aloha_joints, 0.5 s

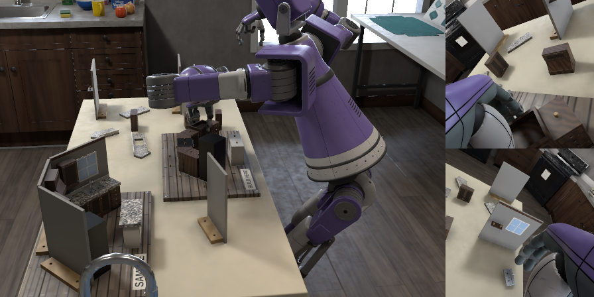R joints 138 108 -83 122 96 -82 5, 346 -426 287, 0 0 -100, 99 17 0, 63, tips 15 7 124, 23 86 125, 6 85 125, -10 40 66. L joints 110 25 -104 133 38 -85 98, 388 -21 85, 1 -1 -100, -96 27 -1, 42, tips 15 -17 125, 24 -73 126, 7 -73 125, -10 -43 55. Torso joints 438. Base. Camera -288 1519 831, 32 -84 -44, -93 -36 1
[1.919, 0.444, -1.815, 2.314, 0.659, -1.479, 1.707, 0.43, 0.015, -0.017, 0.125, 0.024, -0.073, 0.126, 0.007, -0.073, 0.125, -0.010, -0.043, 0.055, 2.416, 1.887, -1.442, 2.125, 1.683, -1.430, 0.092, 0.66, 0.015, 0.007, 0.124, 0.023, 0.086, 0.125, 0.006, 0.085, 0.125, -0.010, 0.040, 0.066, 0.438, 0.000, 0.000, 0.000]

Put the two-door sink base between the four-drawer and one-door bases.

[1.898, 0.442, -1.831, 2.302, 0.630, -1.471, 1.708, 0.28, 0.017, -0.040, 0.119, 0.023, -0.062, 0.123, 0.006, -0.062, 0.122, -0.010, -0.043, 0.056, 2.416, 1.887, -1.442, 2.124, 1.683, -1.430, 0.091, 0.66, 0.015, 0.007, 0.124, 0.023, 0.086, 0.125, 0.006, 0.086, 0.125, -0.010, 0.041, 0.066, 0.438, 0.000, 0.000, 0.000]
